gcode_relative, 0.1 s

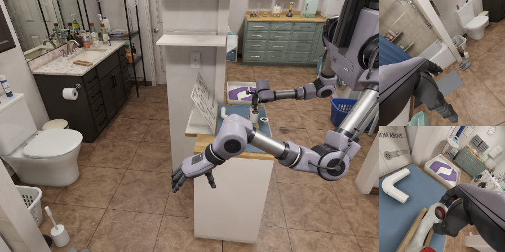R 311 -480 134, 1 1 -100, -2 -100 -1, 45, tips 14 17 124, 23 78 125, 5 77 125, -12 43 56, -28 40 51. L 593 425 331, 0 0 -100, -100 0 0, 96, tips 15 12 123, 26 -105 124, 5 -106 125, -16 -106 122, -40 -102 103. Base. Camera 522 996 919, 12 -83 -54, -99 -14 -2

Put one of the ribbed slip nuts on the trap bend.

T1 G91 G1 X0.3 Y0.3 Z-0.1 A-0.2 B0.0 C-11.2 S30.4
